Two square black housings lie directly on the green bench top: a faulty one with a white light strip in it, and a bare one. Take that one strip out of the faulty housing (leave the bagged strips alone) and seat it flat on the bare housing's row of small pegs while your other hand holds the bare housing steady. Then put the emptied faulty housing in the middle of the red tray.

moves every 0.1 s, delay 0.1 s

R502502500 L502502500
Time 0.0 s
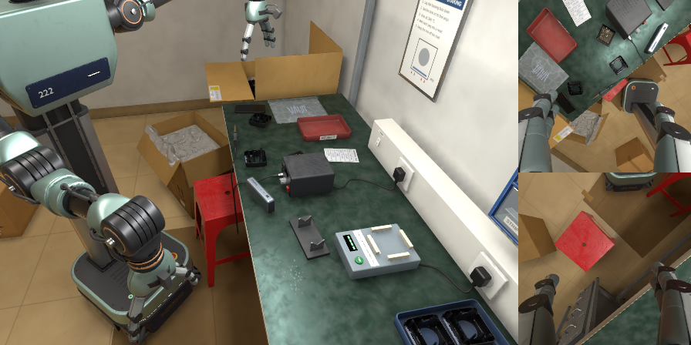C540 R450652331500600500557500582126t500425646i512574647m488574647e387606375 L497591516500600500443501418126t500575645i512426647m488426647e447550574

hold
L502502499
L503503498499498501500
L503505497498497501500
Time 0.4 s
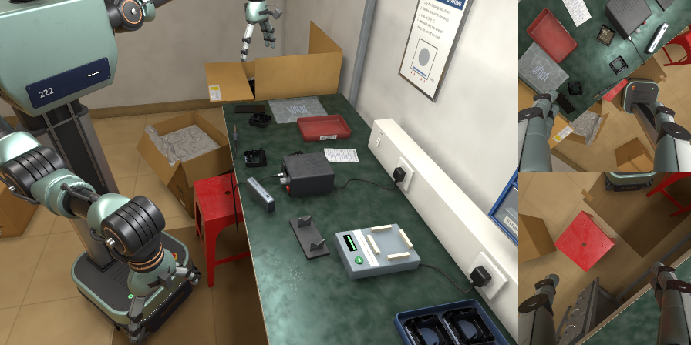C540 R450652331500600500557500582126t500425646i512574647m488574647e387606375 L497591516501600500443501418126t500575645i512426647m488426647e447550574

L504507497497495502500
R502501500 L505508496497494502500
L505508495497493502500
L504509493496492503500
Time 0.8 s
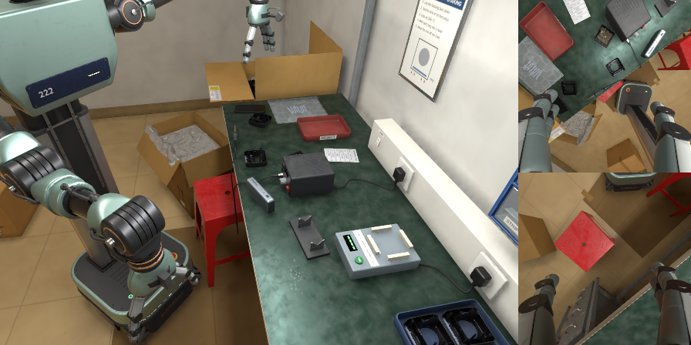C540 R450652331500600500557500582126t500425646i512574647m488574647e387606375 L498594514498600496450496414126t500575645i512426647m488426647e447550574

L505511492495491503500
L506512491494489504500
L507513491494487504500
L508514490494485505500
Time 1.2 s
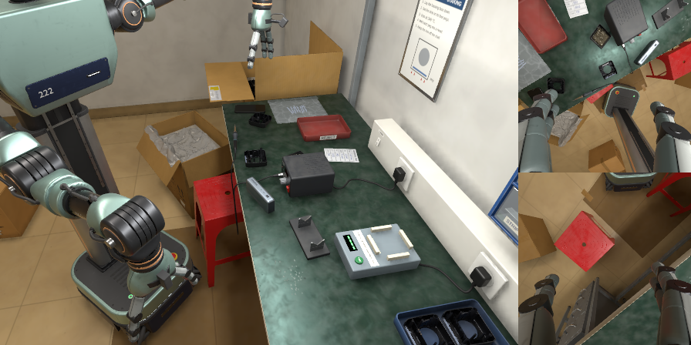C540 R450652331500600500557500582126t500425646i512574647m488574647e387606375 L498597511495599489462488409126t500575645i512426647m488426647e448551573

L508515489493484506500
L509515489493483506500
L510516488493481506500
L511517490493480507500
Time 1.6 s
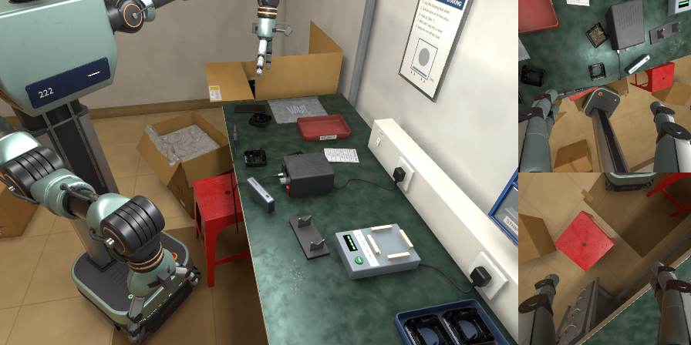C540 R450652331500600500557500582126t500425646i512574647m488574647e387606375 L501604506490596476490475404126t500575645i512426647m488426647e449551573

L512518490493478508500
L515519490493476509500
L516520491493474510500
L518520492493472510500
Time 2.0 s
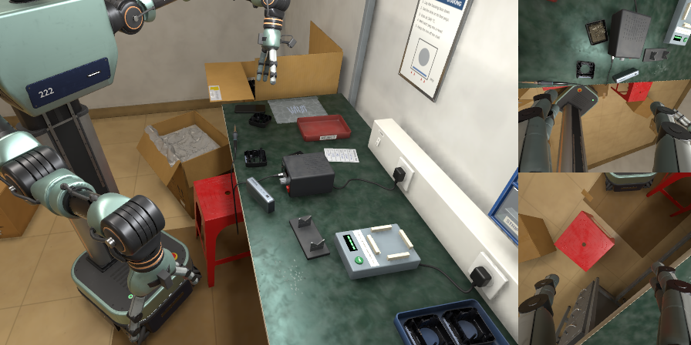C540 R450652331500600500557500582126t500425646i512574647m488574647e387606375 L505611502489592462527466410126t500575645i512426647m488426647e450552572

L520521494493471510500
L522523497493469511500
L524525499493468512500
L526526502493466513500
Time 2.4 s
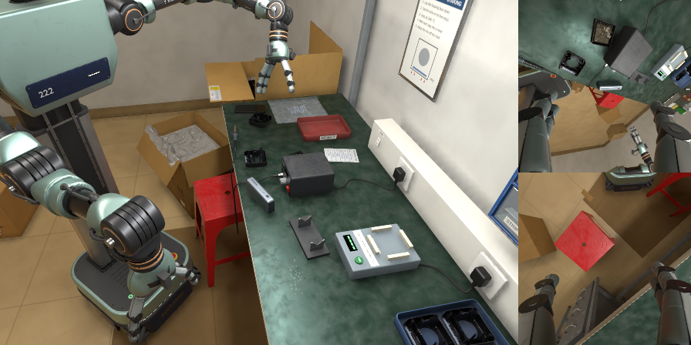C540 R450652331500600500557500582126t500425646i512574647m488574647e387606375 L512620500495585448569466436126t500575645i512426647m488426647e451555572

L528527506493465513500
L530529511493463513500
L532531517493461513500
L532532523493460513500
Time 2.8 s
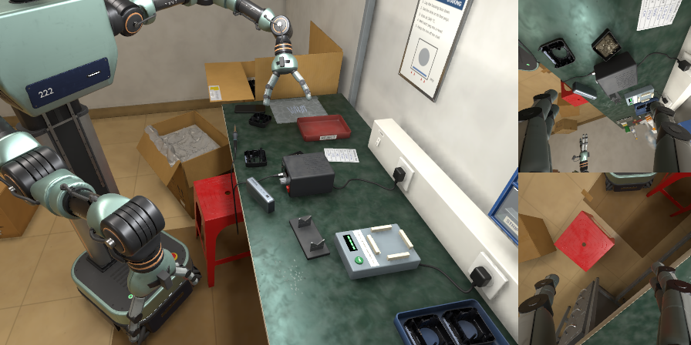C540 R450652331500600500557500582126t500425646i512574647m488574647e387606375 L523630504509580440597479487126t500575645i512426647m488426647e452557571

L533534529494459512500
L533537535495459510500
L530539538497461506500
L525538536499467501500
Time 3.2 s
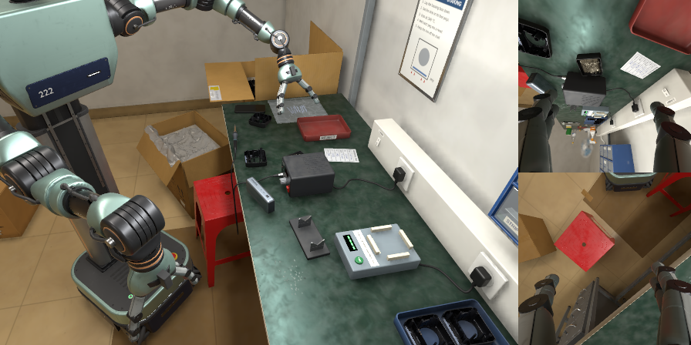C540 R450652331500600500557500582126t500425646i512574647m488574647e386606375 L535644518532578446588496547126t500575645i512426647m488426647e452561571

L520534531502476496500
L514529523504484492500
L510524513505491488500
L508519505505496485500
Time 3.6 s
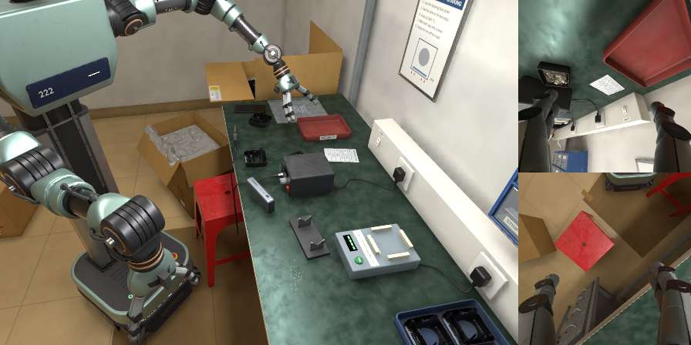C540 R450652331500600500557500582126t500425646i512574647m488574647e386606375 L541656531554575462568488573126t500575645i512426647m488426647e451564572

L505513497503499484500
L502508492501501483500e498504501
L499504487498503483500e499503501
L494499481495505482500e498503501
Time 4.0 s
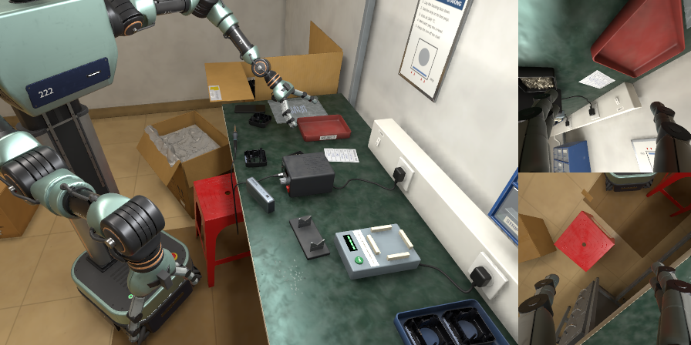C540 R450652331500600500557500582126t500425646i512574647m488574647e387606375 L540657529571561464562470573126t500575645i512426647m488426647e449568573

L490495478492505482500e496504503
L487489478489505483500e494506504
L487485482486502484500e492507506
L491480491483497485500e492507505
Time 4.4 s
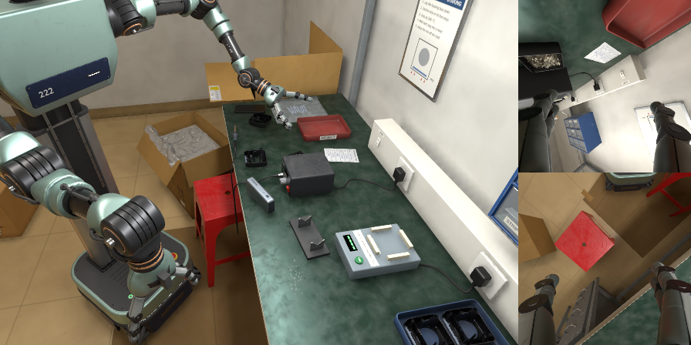C540 R450652331500600500557500582126t500425646i512574647m488574647e387606375 L534651520581535453558464573126t500575645i512426647m488426647e448569575

L498477506481490486500e493506505
L506477524480482487500e493505504
L510480544480474489500e494505504
L509485558482469491500e494505504
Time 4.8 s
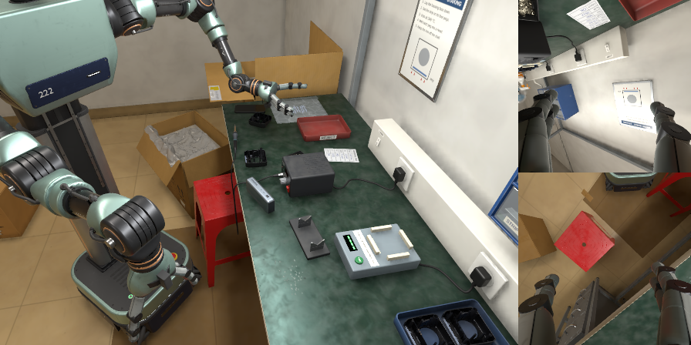C540 R450652331500600500557500582126t500425646i512574647m488574647e387606375 L533638527594505465535478591126t500575645i512426647m488426647e444572577

L503491566485466492500e494505504
L495497570488464493500e494505503
L485502571491463494500e495504503
L478505566494463497500e496503502
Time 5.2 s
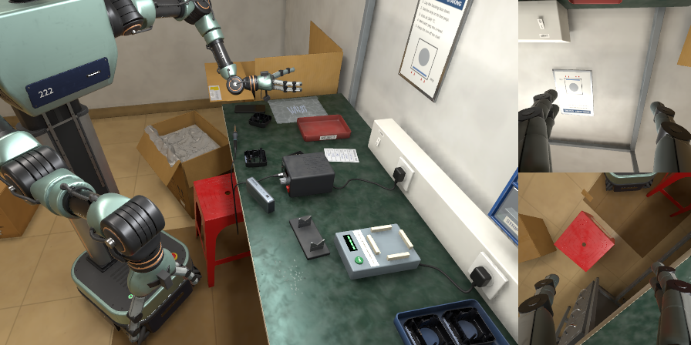C540 R450652331500600500557500582126t500425646i512574647m488574647e387606375 L532633557598491515485498599126t500575645i512426647m488426647e441575579

L473509562497463500500e496503502
L472513552501466505500e497503501
L475518541502468512500e499503500
L480522530502472519500e501502499
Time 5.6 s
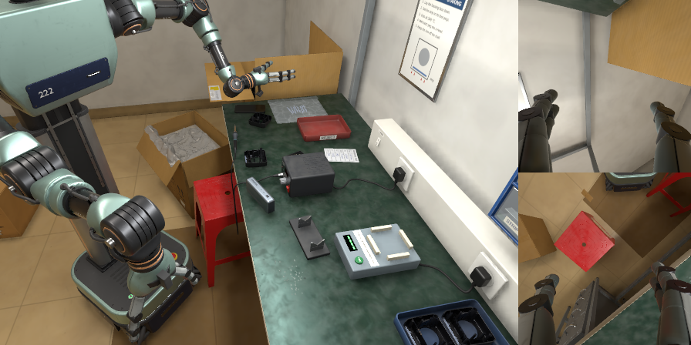C540 R450652331500600500557500582126t500425646i512574647m488574647e387606375 L519635583578494562438498578126t500575645i512426647m488426647e438577580

L486525518501478525500e503501498
L490528510499482528500e503500497
L493529502496487530500e506499497
L495529497494490530500e506497496
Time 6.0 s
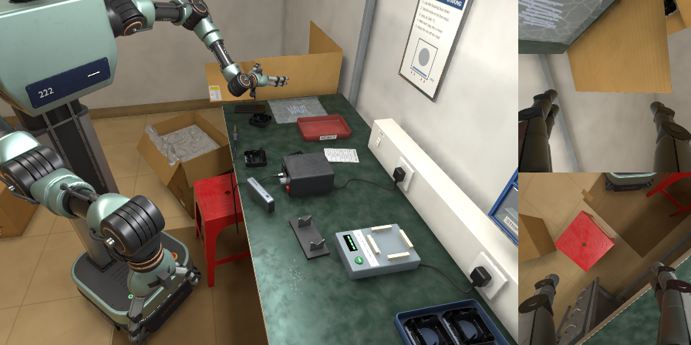C540 R450652331500600500557500582126t500425646i512574647m488574647e387606375 L511645592553518583423471556126t500575645i512426647m488426647e437580580

L495526494493493530500e507497496
L495524493493496528500e507495497
L496521493493498527500
L497518494493499526500
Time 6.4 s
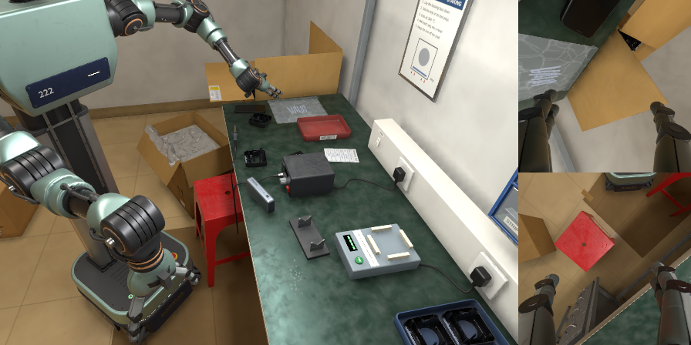C540 R450652331500600500557500582126t500425646i512574647m488574647e387606375 L507655590532545584437444554126t500575645i512426647m488426647e439582579

L498515495492501525500
L498513495492502523500
L499511494492503522500
L499510494491503521500
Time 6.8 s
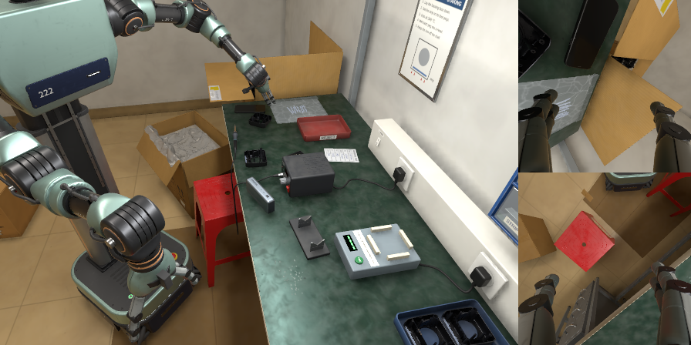C540 R450652331500600500557500582126t500425646i512574647m488574647e387606375 L504659588515560578458433560126t500575645i512426647m488426647e440582578

L500509494491504519500
L502508493490505518500
L502508491490505517500
L502507490489506515500
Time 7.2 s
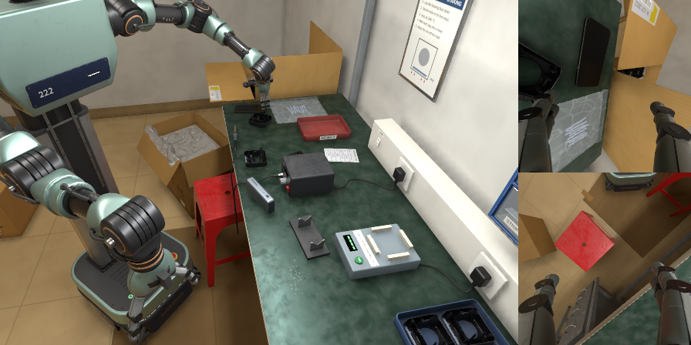C540 R450652331500600500557500582126t500425646i512574647m488574647e387606375 L502662585498574567485434573126t500575645i512426647m488426647e442582577

L503506490488507513500
L504504490489507512500
L504505488489506511500
L505505488488507511500
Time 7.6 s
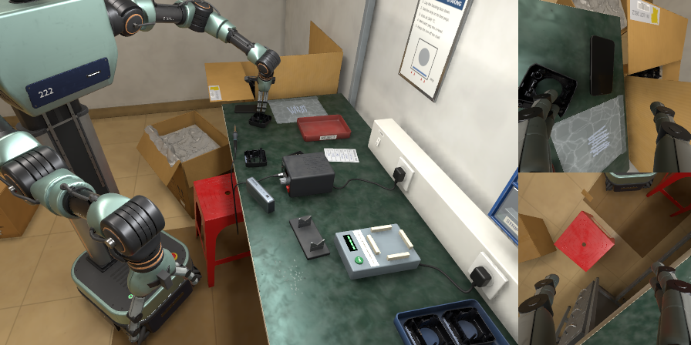C540 R450652331500600500557500582126t500425646i512574647m488574647e387606375 L501663580488583554506446584126t500575645i512426647m488426647e443581576

L506503489488507509500
L506503488488507508500
L506502488489507507500
L507502489489506505500
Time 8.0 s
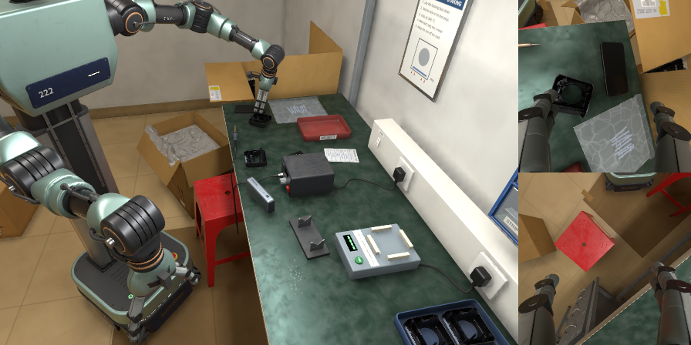C540 R450652331500600500557500582126t500425646i512574647m488574647e387606375 L501663574482590540521464591126t500575645i512426647m488426647e444582575

L507501489490506505500
L507501490490506504500
L508502490491506503500
L508501491492505503500
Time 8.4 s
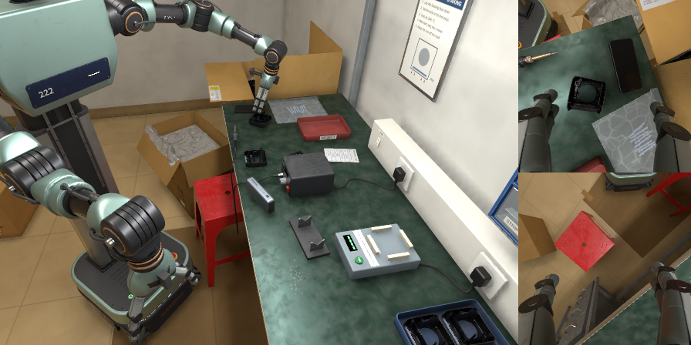C540 R450652331500600500557500582126t500425646i512574647m488574647e387606375 L502662570479594528532480593126t500575645i512426647m488426647e444581575

L507501491492505503500
L507501493493505502500
L507501493493504501500
L508501494494503501500
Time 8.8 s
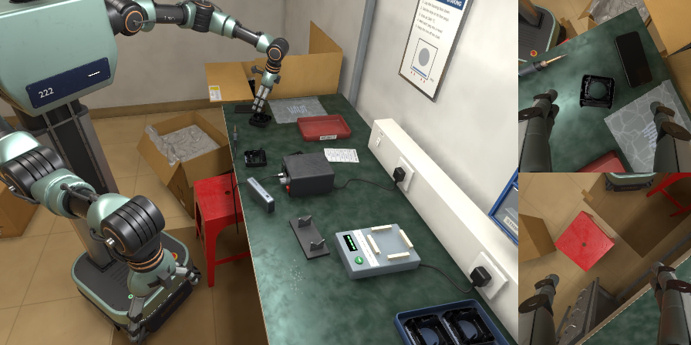C540 R450652331500600500557500582126t500425646i512574647m488574647e387606375 L503661566477596518539492592126t500575645i512426647m488426647e445582574

L507501495496503501500
L506502495496502501500
L506502497497502501500
L506503498498502500500
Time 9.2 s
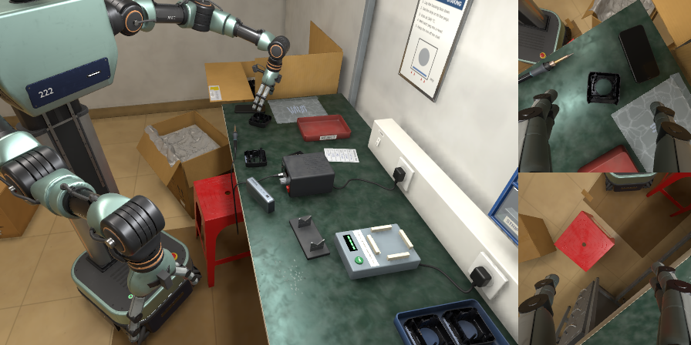C540 R450652331500600500557500582126t500425646i512574647m488574647e387606375 L503660564477596513543499590126t500575645i512426647m488426647e445581574

L506503498499501500500
hold
hold
hold
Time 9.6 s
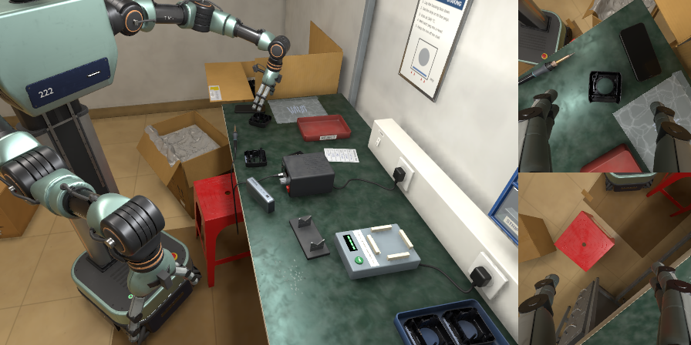C540 R450652331500600500557500582126t500425646i512574647m488574647e387606375 L504660563477597512544500590126t500575645i512426647m488426647e445581574

hold
R502503500 L505504500
R502509500e497509499 L505510500e502498501
R502517500e497518499 L505518500e502506501
R502522500e497523499 L505524499e501512501
R502522500e497523499 L506524499e501513501
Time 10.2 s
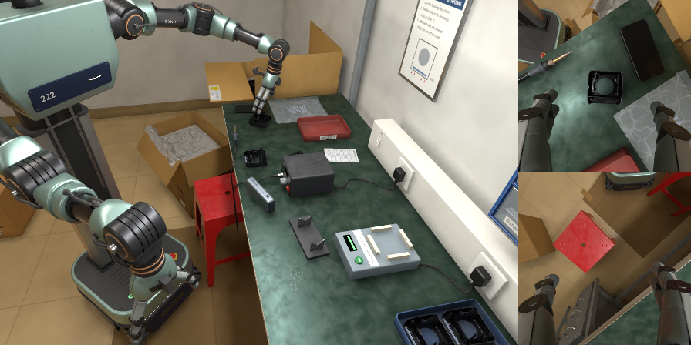C540 R450657331500600500557500582126t500425646i512574647m488574647e386609375 L503665563477597512544500590126t500575645i512426647m488426647e445585574

R502516500e498519499 L506519500e502506501
R501509500 Le502498502
hold
hold
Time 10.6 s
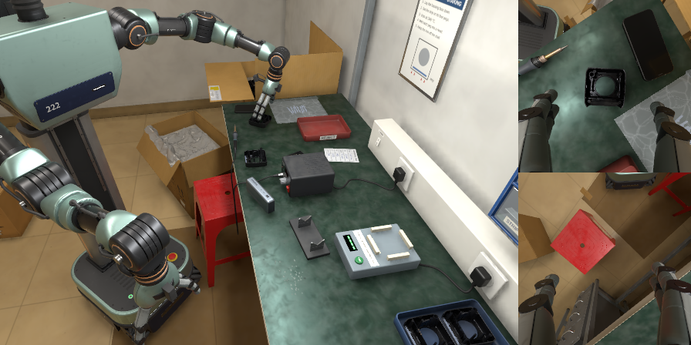C540 R450662331500600500557500582126t500425646i512574647m488574647e386616375 L504670563477597512544500590126t500575645i512426647m488426647e445591574

hold
hold
L505507500t500497500i500503500m500503500
L504510499t500495500i500505500m500505500
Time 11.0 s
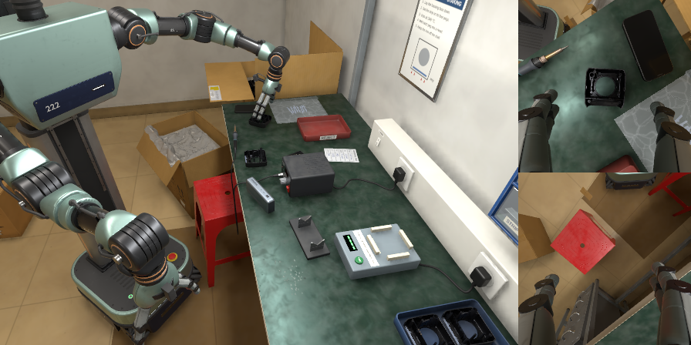C540 R450662331500600500557500582126t500425646i512574647m488574647e386616375 L504670563477597512544500590126t500575646i512426647m488426647e445591574

L503512499t500495500i500505500m500505500
L503513499t500496500i500504500m500504500
L504514500t500496500i500504500m500504500
L503514500i500504500m500504500
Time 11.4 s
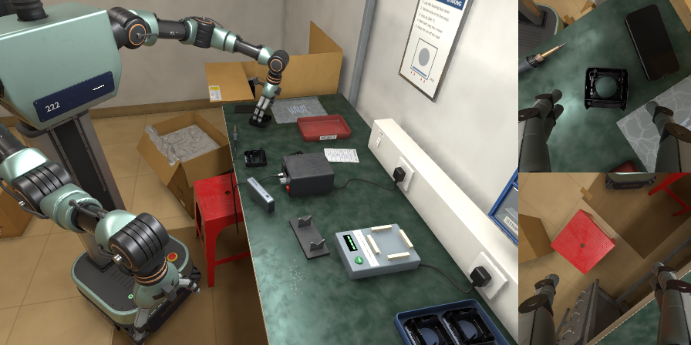C540 R450662331500600500557500582126t500425646i512574647m488574647e386616375 L503674563477597512544500590119t500569646i512433647m488433647e444596573

L503513500t500497500i500504500m500504500
L503513500500501500500t500497500i500504500m500504500
L503512500t500497500i500504500m500504500
L502511500t500497500i500504500m500504500
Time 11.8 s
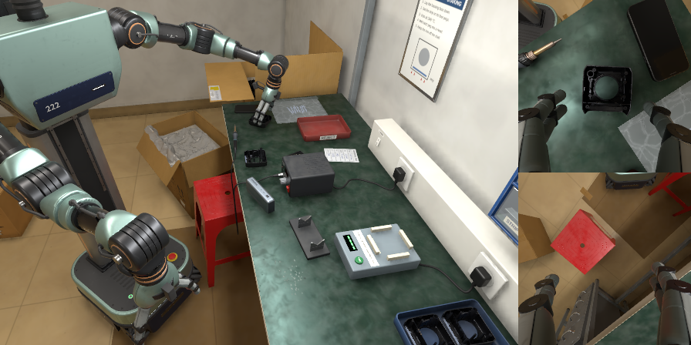C540 R450662331500600500557500582126t500425646i512574647m488574647e386616375 L503679563477597512545500589109t500564646i512438647m488438647e444602572

L502512501t500497500i500504500m500504500
L502512501t500497500i500504500m500504500
L502512501t500497500i500504500m500504500
L503511501t500497500i500504500m500504500
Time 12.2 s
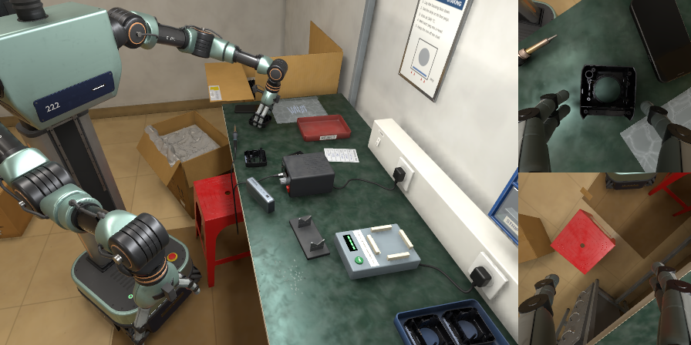C540 R450662331500600500557500582126t500425646i512574647m488574647e386616375 L503683563477597512545500589100t500560646i512443647m488443647e443605571

L503510501t500497500i500504500m500504500
L502509501t500497500i500504500m500504500
Lt500497500i500504500m500504500
Lt500496500i500504500m500504500
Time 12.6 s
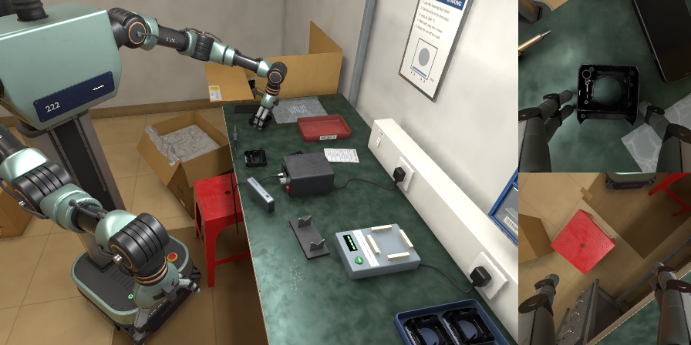C540 R450662331500600500557500582126t500425646i512574647m488574647e386616375 L502686563477597512545500589092t500557646i512447647m488447647e442608569

Lt500496500i500504500m500504500
Lt500496500i500505500m500504500
Lt500496500i500505500m500505500
Lt500496500i500505500m500505500
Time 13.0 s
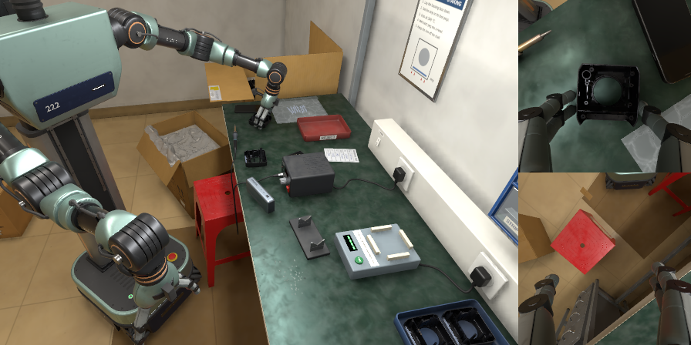C540 R450662331500600500557500582126t500425646i512574647m488574647e386616375 L502686563477597512545500589083t500552646i512453647m488452647e442608569

Lt500496500i500505500m500505500
Lt500496500i500505500m500505500
Lt500500499i500501500m500501500
Lt500494500i500504500m500504500
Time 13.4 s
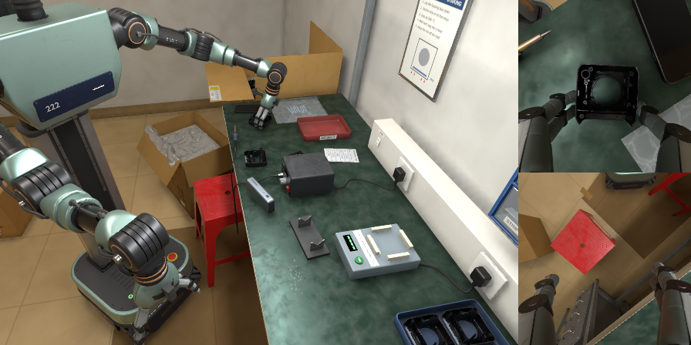C540 R450662331500600500557500582126t500425646i512574647m488574647e386616375 L502686563477597512545500589077t500550646i512456647m488456647e442608569

Lt500487499i500509499m500508499
Lt500483499i500512499m500512499
hold
Lt500482499i500514499m500514499
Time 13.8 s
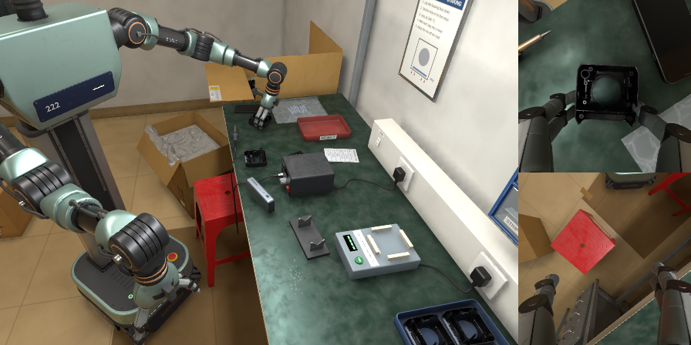C540 R450662331500600500557500582126t500425646i512574647m488574647e386616375 L502686563477597512545500589074t500548645i512457647m488457647e442608569

L504503500
L506505500
hold
hold
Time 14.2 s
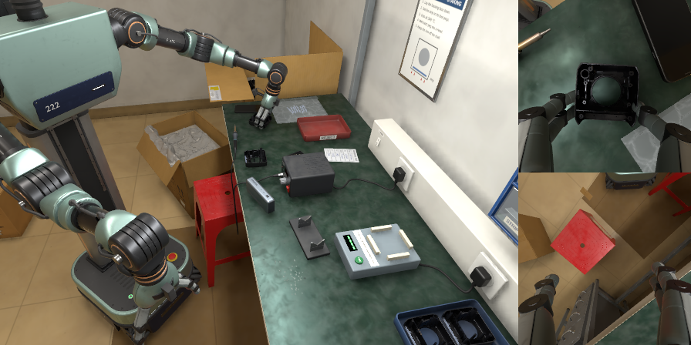C540 R449662331500600500557500582126t500425646i512574647m488574647e386616375 L503686563477597512545500589074t500548645i512457647m488457647e443609569

R503502500 L504505501
hold
hold
hold
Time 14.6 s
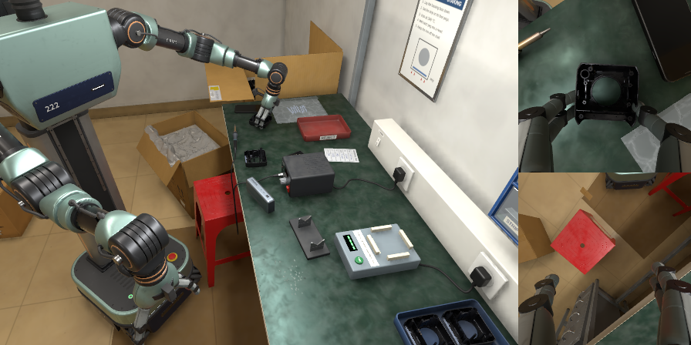C540 R449662331500600500557500582126t500425646i512574647m488574647e387616375 L503686563477597512545500589074t500548645i512457647m488457647e443609568

hold
hold
hold
hold
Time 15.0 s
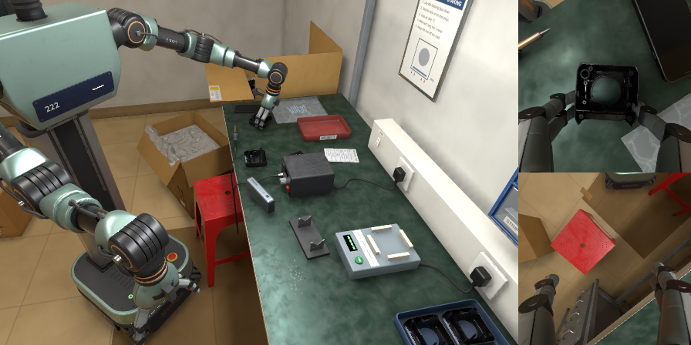C540 R450662331500600500557500582126t500425646i512574647m488574647e387616375 L503686563477597512545500589074t500548645i512457647m488457647e443609568

hold
hold
hold
R505502504502504501500t500501500i500499500m500499500 L504492501
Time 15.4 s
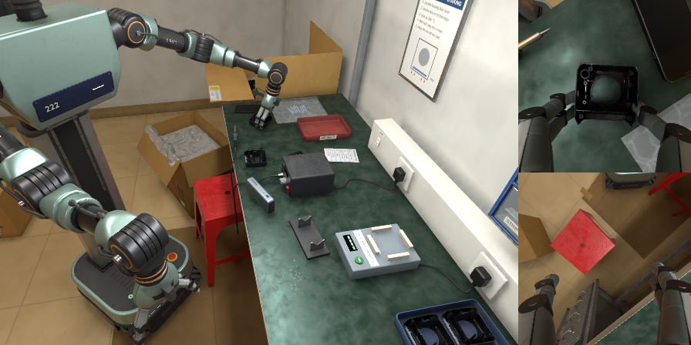C540 R450662331500600500557500582126t500425646i512574647m488574647e387616375 L503686563477597512545500589074t500548645i512457647m488457647e443609568

R508503509504509502500t500505500i500495500m500495500 L505478500500499500500
R511504515507515502500 L505470493500497500500
R513506519509520502500t500504500i500496500m500496500 L505470483499492498500
R516506522512523502500t500503501i500498501m500498501 L508479464499484496500
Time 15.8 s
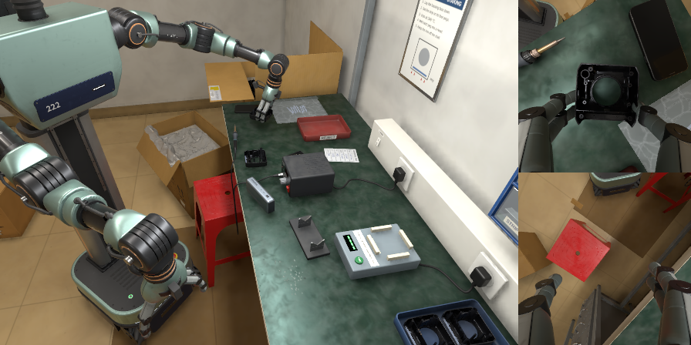C540 R453663336499600508570495571122t500430646i512569647m488569647e389613375 L504675561478597511542499591074t500548645i512457647m488457647e444601572

R518507527516526502500t500513503i500490502m500490502 L511488446500477494500
R518508528519527502500t500502500i500498500m500498500 L511495438499475494500
R517508527521526500500t500509502i500492501m500492501 L509496438497475494500
R515507526523524499500t500494498i500504498m500504498 L506496438496475493500
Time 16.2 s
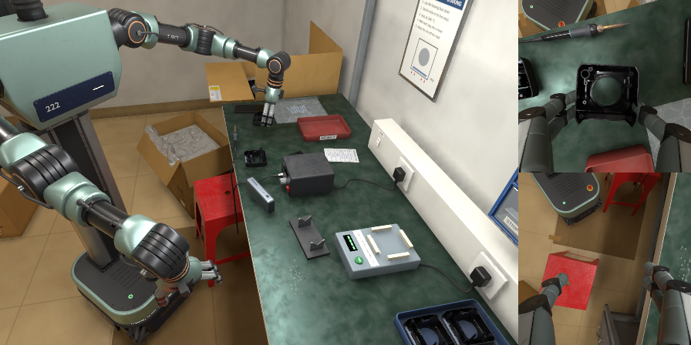C540 R459665348503595533592484536109t500437647i512563648m488563648e393604374 L506669538484599503509498600074t500548645i512457647m488457647e445603570

R513508526524523499500 L502496438495476493500
R513508525524523499500 L500498439493478494500
R512509526525523500500 L499499439492479495500
R512509526525523501500 L498498437492481496500
